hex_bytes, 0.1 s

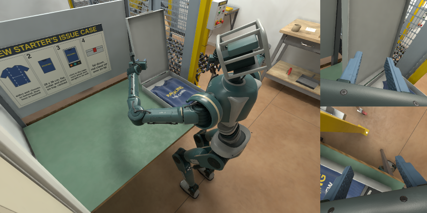R 437 719 1162, 2 99 14, 99 0 -12, 77. L -119 599 1062, 15 19 97, 99 -10 -13, 42. Base. Camera 907, 1 70 71, 100 -2 0

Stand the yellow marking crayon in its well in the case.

8008008008008008004BD85376A85D8308267E49EE800800800
